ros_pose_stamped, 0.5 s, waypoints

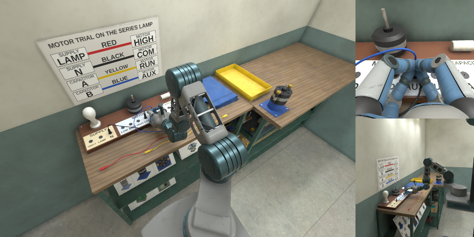R 673 -39 63, 95 12 -28, -12 -71 -69, 2, tips 0 -8 155, 8 0 155, 0 13 157, -12 0 157. Base. Camera 10 129 749, 60 -29 -74, -44 -90 0
pose: {position: {x: 0.6730, y: -0.0390, z: 0.0629}, orientation: {x: -0.755, y: 0.268, z: -0.535, w: 0.269}}
gripper: {position: 0.0021}
thumb: {thumb_x: 0.0000, thumb_y: -0.0078, thumb_z: 0.1554}
index: {index_x: 0.0085, index_y: 0.0000, index_z: 0.1549}
middle: {middle_x: 0.0000, middle_y: 0.0133, middle_z: 0.1571}
ring: {ring_x: -0.0125, ring_y: 0.0000, ring_z: 0.1568}
base: {forward: 0.0000, left: 0.0000, turn_left: 0.000}

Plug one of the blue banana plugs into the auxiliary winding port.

pose: {position: {x: 0.6730, y: -0.0392, z: 0.0580}, orientation: {x: -0.757, y: 0.268, z: -0.533, w: 0.267}}
gripper: {position: 0.0000}
thumb: {thumb_x: 0.0000, thumb_y: 0.0047, thumb_z: 0.1476}
index: {index_x: -0.0103, index_y: 0.0000, index_z: 0.1426}
middle: {middle_x: 0.0000, middle_y: -0.0099, middle_z: 0.1426}
ring: {ring_x: 0.0108, ring_y: 0.0000, ring_z: 0.1423}
